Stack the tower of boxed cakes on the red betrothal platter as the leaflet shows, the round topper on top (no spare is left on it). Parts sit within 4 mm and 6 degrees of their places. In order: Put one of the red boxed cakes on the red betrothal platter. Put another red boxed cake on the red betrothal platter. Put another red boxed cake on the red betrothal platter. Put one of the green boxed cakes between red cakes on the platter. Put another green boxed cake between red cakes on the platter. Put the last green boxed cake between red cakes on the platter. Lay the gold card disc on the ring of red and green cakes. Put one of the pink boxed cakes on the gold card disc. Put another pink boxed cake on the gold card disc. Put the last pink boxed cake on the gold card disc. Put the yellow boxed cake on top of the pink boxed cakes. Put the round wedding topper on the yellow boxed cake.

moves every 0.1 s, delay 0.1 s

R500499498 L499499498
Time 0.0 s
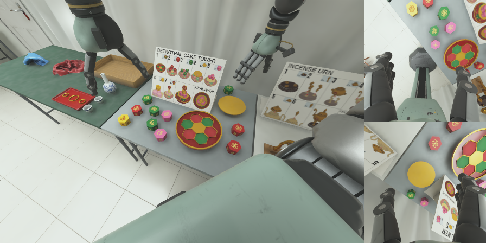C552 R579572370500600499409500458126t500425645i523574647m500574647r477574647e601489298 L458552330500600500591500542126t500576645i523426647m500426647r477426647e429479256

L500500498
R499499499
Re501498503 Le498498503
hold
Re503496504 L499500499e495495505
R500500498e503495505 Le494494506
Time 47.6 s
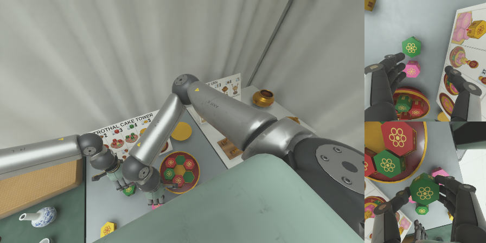C552 R478665277499600500513500401052t500464645i523528646m500533646r477530646e510563334 L430669290500600500459500591084t500552645i523451647m500450647r477451647e375562257

R559500529501461499500 L501521482
R557500527501463499500e559487521 L501510494
R548500522500469500500e558491514
R536500516500476500500e554503508 L501500499e500498501
R521500509501485499500e536507504
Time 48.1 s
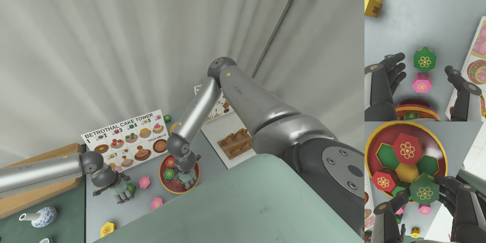C552 R507664291499600500573500431052t500464645i523528646m500533646r477530646e540556346 L430679281500600500459500591084t500552645i523451647m500450647r477451647e373569253

R509501504501493499500e516504502
Re504503501
hold
hold
hold
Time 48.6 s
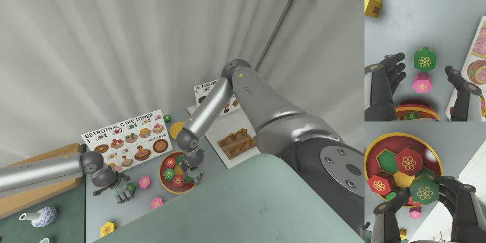C552 R513666293500600500582500443052t500464645i523528646m500533646r477530646e550559347 L430679281500600500459500591084t500552645i523451647m500450647r477451647e373568253

R501504499
R500509499
R499514500e507517499
R499516500e512523498
R501517499
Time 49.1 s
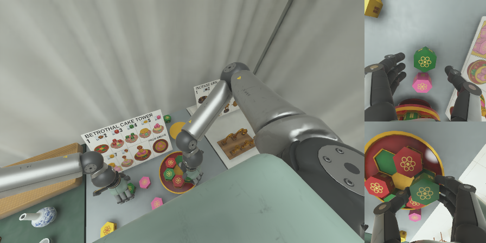C552 R513670293500600500582500443052t500464645i523528646m500533646r477530646e551563346 L430679281500600500459500591084t500552645i523451647m500450647r477451647e373569253

R501515499
R500511499
R500507499
R501503499
hold
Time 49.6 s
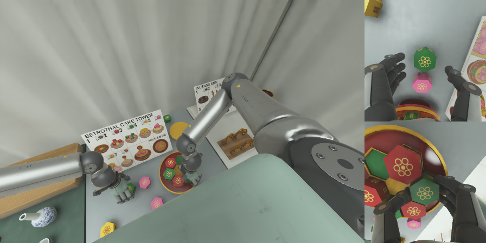C552 R513677293500600500582500443052t500464645i523528646m500533646r477530646e553570345 L430679281500600500459500591084t500552645i523451647m500450647r477451647e373568253

hold
hold
R500500499t500504500i500499500m500496500r500498500 L501499499500499500500t500496500i500503500m500502500r500503500
Rt500501500i500500501m500500501r500500501 L501500498t500492500i500507500m500506500r500507500
Rt500499500i500501500m500501500r500501500 L501504497t500489500i500510500m500509500r500510500
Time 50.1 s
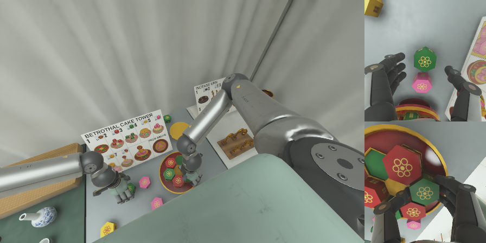C552 R513677293500600500582500443052t500464645i523528646m500534647r477530646e553571345 L430679281500600500458500591082t500550645i523452647m500451647r477452647e373568253

L500508497t500490500i500511500m500511500r500511500
Rt500499500i500501500m500501500r500501500 L500511499i500512500m500511500r500512500
Rt500499500i500502500m500501500r500502500 L500514500t500495500i500510500m500512500r500510500
Rt500495500i500507500m500505500r500506500 L501515499t500494500i500505500m500505500r500505500
Rt500491500i500516500m500508500r500513500 L501514499i500504500m500505500r500504500
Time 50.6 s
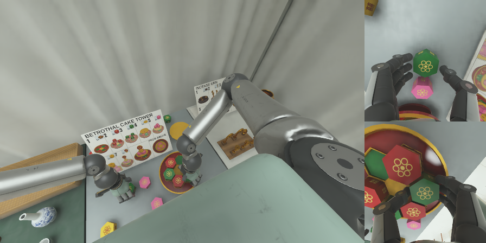C552 R513677293500600500582500443056t500462645i523530646m500535647r477532647e553571345 L430685280500600500458500591056t500540645i523467647m500466647r477467647e374572253

R501497499t500489500i500517500m500511500r500514500 L500510499t500499500i500502500m500501500r500502500
R501493499t500488500i500515500m500512500r500514500 L500506499t500498499m500503499
R500486500t500488500i500512500m500512500r500512500 L500503499t500494499i500503499m500505499r500503499
R500480500t500488500i500511500m500512500r500511500 Lt500491498i500504499m500506499r500504499
R500482503500501500500t500487500i500511500m500512500r500511500
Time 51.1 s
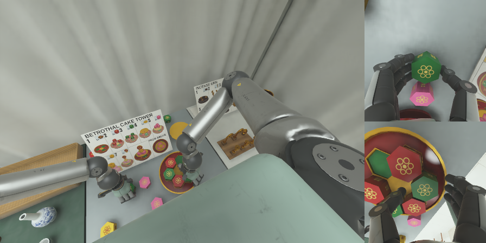C552 R513673294500600500582500443085t500448645i523550647m500551647r477550647e553569345 L430689281500600500458500591052t500537645i523470646m500467647r477470647e375575253

R499488509500502500500t500487500i500511500m500512500r500512500 L501499499t500491499i500503500m500508499r500504500
R497494524500504500500t500488500i500512500m500512500r500512500 L501497499i500503500r500505500
R495497540500507500500t500489500i500512500m500511500r500512500 L501493499
R494499553500510501500t500492500i500509500m500510499r500509500e528484499 L502482500500499500500r500504499
R493499562500512501500i500507500r500507500 L504471502500497500500
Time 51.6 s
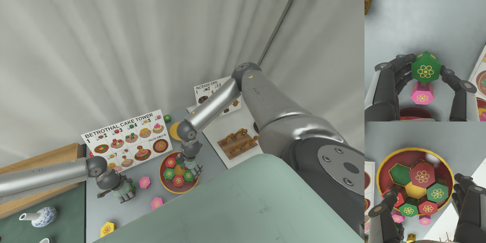C552 R510669310500600500575500434123t500430645i523570647m500571647r477570647e563559346 L430686280500600500458500591051t500536645i523472646m500467647r477471647e374573253

R493499564500512500500t500495500i500504500 L510462505500490500500
R492499564500512500500r500502500 L517457509500481500500e506480516
R492502564500512500500 L527462514500471500500e514485526
R492507564501512500500 L535471519500463500500e524491535
R492514565501512500500 L540482521500458500500e531491541
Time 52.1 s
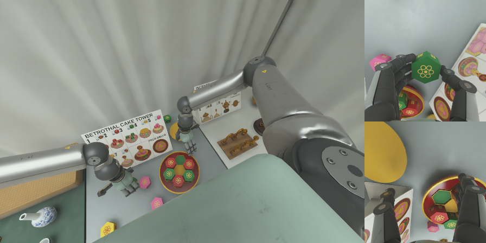C552 R507670342500600499560499420126t500425645i523574647m500573646r477574647e568556346 L440668285500600500430500571051t500536645i523472646m500467647r477471647e376566259

R492519563500512500500 L540491522500457500500e535493540
R493521557501511501500 L541497522500456500500e538494538
R494519547501509501500 L540499522501456500500e539499533
R496513530501506500500 L540499521501456500500e540497530
R498506514 L540499520500457500500e539499526
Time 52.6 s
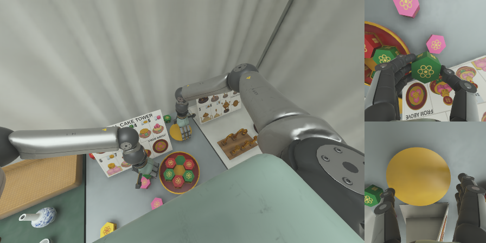C552 R503680372499600499543499410126t500424645i523574647m500573646r477574647e557562345 L461665297500600500400500498051t500536645i523472646m500467647r477471647e395562279

R499501504501501500500 L541499521501456500500e541497524
L540499520501456500500e538501519
L540499521501456500500e537506515
L539500521501457499500e539502514
L539499521501457499500e540502512
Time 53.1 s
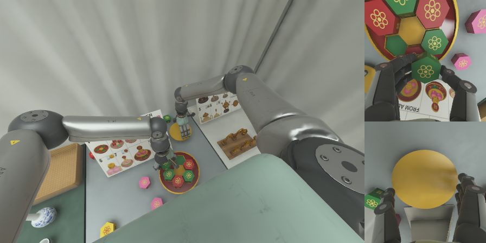C552 R502681374500600499542500409126t500424645i523574647m500573646r477574647e554564346 L484665309500600500433499425051t500536645i523472646m500467647r477471647e417563291

L536499520501459500500e537509508
L531499515501466500500e531511505
L522499511501475500500
L512500506501486500500
L504501502501494499500
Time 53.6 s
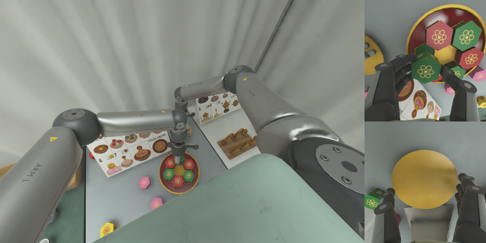C552 R502681374500600500542500409126t500424645i523574647m500573646r477574647e554564345 L500664318500600500489500401051t500536645i523472646m500467647r477471647e435566295

hold
hold
L500499498
hold
hold
hold
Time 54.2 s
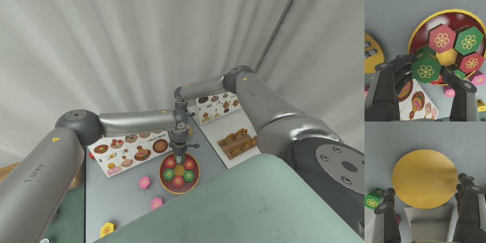C552 R502681374500600500542500409126t500424645i523574647m500573646r477574647e554564346 L501665318500600500492500400051t500536645i523472646m500467647r477471647e436567295

R499499498 L499499498
R498499498 L498499498
hold
hold
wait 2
L501499498500499500500
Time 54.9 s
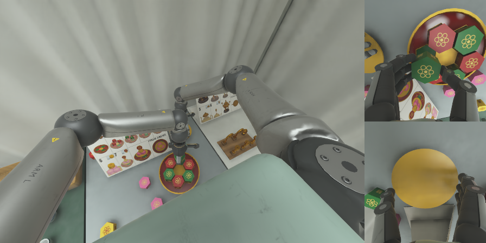C552 R502681374500600500542500409126t500424645i523574647m500573646r477574647e554564346 L501665318500600501491501400051t500536645i523472646m500467647r477471647e436567295

hold
L501500498
L500504499500500499500
L500508499
L499513499
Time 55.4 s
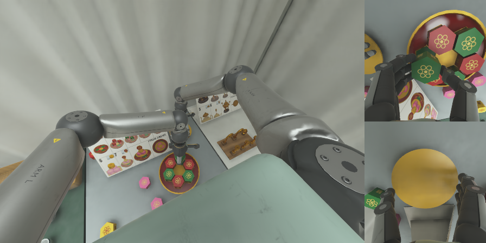C552 R502681374500600500542500409126t500424645i523574647m500573646r477574647e554564346 L501666318501600500492500400051t500536645i523472646m500467647r477471647e436567295

L499516498500500499500
L499516498
L500514498
L500511498
L499507499
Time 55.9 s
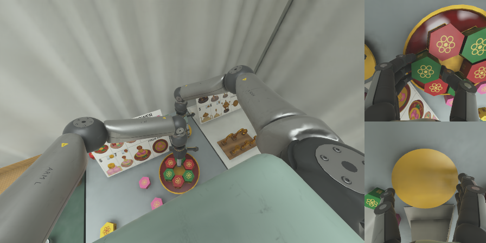C552 R502681374500600500542500409126t500424645i523574647m500573646r477574647e554564346 L501675318502600500492500400051t500536645i523472646m500467647r477471647e436573294

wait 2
L500499498
hold
Rm500501500 Li500503499
Rt500495497i500505498m500505498r500505498
Rt500486491i500514492m500514493r500514492
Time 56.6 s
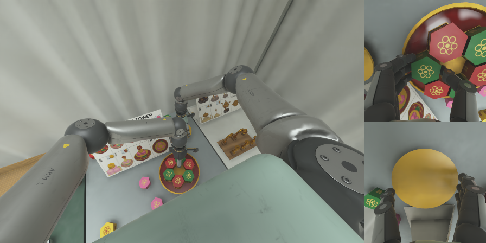C552 R502681374500600500542500409126t500424645i523574647m500574646r477574647e554564345 L501676318502600500492500400051t500536645i523473646m500467647r477471647e437574293

Rt500478484i500523486m500523486r500523486
Rt500477482i500524484m500524484r500524484
hold
hold
Rt500495495i500503497r500503497
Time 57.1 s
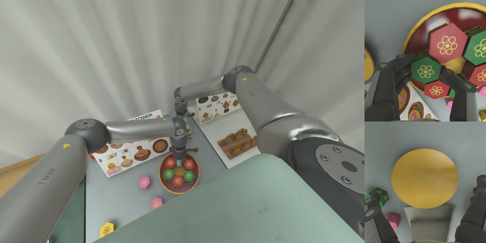C552 R502681374500600500542500409126t500401628i523600630m500600630r477601630e554564345 L501676318502600500492500400051t500536645i523473646m500467647r477471647e437574293

hold
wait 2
R499499498
R498503498501500500500
R498507498
R499512498
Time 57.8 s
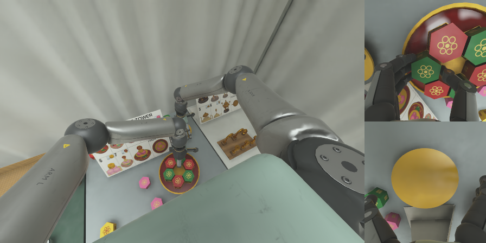C552 R501682374500600500542500409126t500398625i523602629m500602629r477602629e554564345 L501676318502600500492500400051t500536645i523473646m500467647r477471647e437574293

R499514498
R500515498
R500513499
R500509499
R499504499
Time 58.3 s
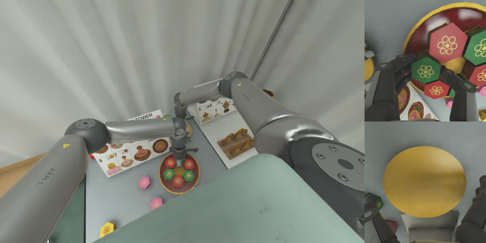C552 R501690374500600500542500409126t500398625i523602629m500602629r477602629e551569344 L501676318502600500492500400051t500536645i523473646m500467647r477471647e437574293

R500502498
R500500498
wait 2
Rt500503503i500496503m500496503r500496503 L499500499t500496500i500501500m500504500r500502500
R500500499t500506506i500492505m500492505r500492505 Lt500500501i500501500m500501500r500501500
Rt500510509i500489507m500489507r500489507 Lt500501500i500499500m500499500r500499500
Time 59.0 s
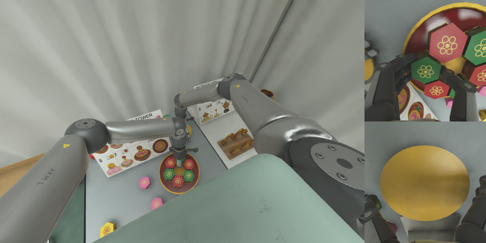C552 R501691374500600500542500409126t500398625i523601629m500602629r477602629e550571344 L501676318502600500492500400052t500536645i523473646m500467647r477471647e437574293

Rt500511510i500488508m500488508r500488508 Li500499500r500499500
Rt500512510i500488508m500489508r500488508 Lt500501500i500498500m500499500r500498500
Rt500512509i500490507m500490507r500490507 Lt500501500i500498500m500499500r500498500
Rt500501500m500498501 Lt500505500i500494500m500495500r500494500
Rt500506503i500498501m500494503r500498501 Lt500508500i500485500m500492500r500486500
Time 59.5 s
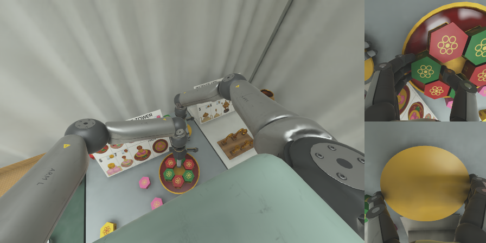C552 R501691374499600500542501409126t500408635i523587639m500590637r477587639e550571344 L501676318502600500492500400055t500538645i523471646m500465647r477469647e437574294

Rt500508505i500497501m500493504r500496502 L500498499t500511500i500484500m500489500r500485500
Rt500513508i500496501m500492504r500496502 L500494499t500512500i500485500m500489500r500486500
R499497498r500495502 L500486499i500490500m500491500
R500494498i500496502m500491504 L499478499t500505499e497486503
R502486496 L494471500500503500500t500501499e494480504
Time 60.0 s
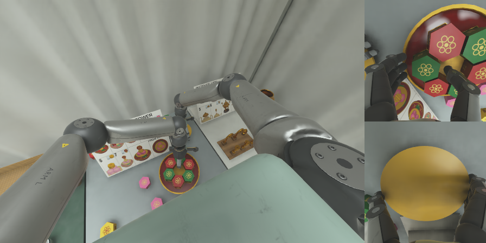C552 R501691374500600500542500409126t500409635i523586639m500589638r477587639e551570344 L501674318502600500492500400080t500550646i523453647m500452647r477452647e436573294

R505476491 L487467501500506500500
R511468479 L473465502500512500500
R517465466500500499500 L458465504499518501500e466459496
R521467453 L447464506499524501500e462453493
R521472443e534483497 L440464508500527500500e456457486
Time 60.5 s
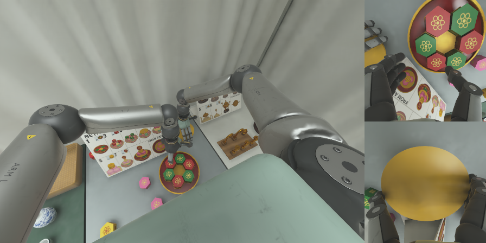C552 R506679365500600501542501409126t500409636i523586639m500589637r477587639e562562345 L490657319502600500475500403083t500551645i523450647m500450647r477451647e425558294

R517482437e526491496 L438465508500528500500
R508490435e511497498 L437464508500528501500
R499497435 L438465507499528501500
R492499435 L437465508499528500500
R483500437 L438465508500529500500
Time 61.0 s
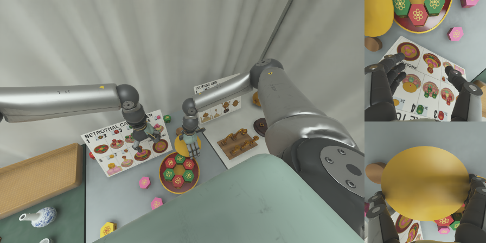C552 R512670333500600501542501409126t500409636i523586639m500589637r477587639e572558344 L457638325500600500430500429084t500551645i523450647m500450647r477451647e402537284

R477500441 L440466507500528501500
R475499449499500500500e453511502 L447470506500524501500e485476478
R477499458t500510506m500491505r500495503e456509500 L456475505500520500500
R484499474e469506498 L473484503500513500500
R492500487 L487491502500507501500
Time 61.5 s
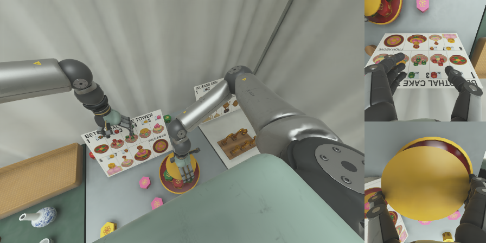C552 R502670305501600500542500409126t500409636i523586639m500589637r477587639e552565346 L427621330500600500405500468084t500551645i523450647m500450647r477451647e390523270

R498500495 L497496501
hold
hold
hold
hold
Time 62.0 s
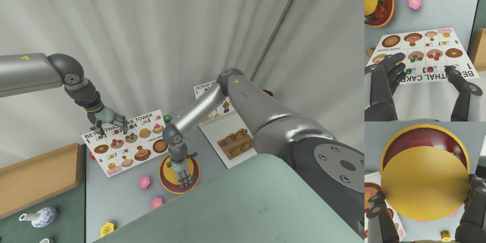C552 R499670301501600500542500409126t500409635i523586639m500589637r477587639e547566345 L423619330500600500403500474084t500551645i523450647m500450647r477451647e389522268

hold
hold
L501500499
hold
hold
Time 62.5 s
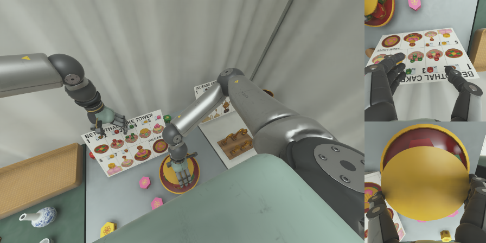C552 R499670301501600500542500409126t500409635i523586639m500589637r477587639e547566345 L423619330500600500403500474084t500551645i523450647m500450647r477451647e389522268

Rm500490506
hold
R501499500
R502499500
R503501500501500501500
R503505500
R502509500
R501511500
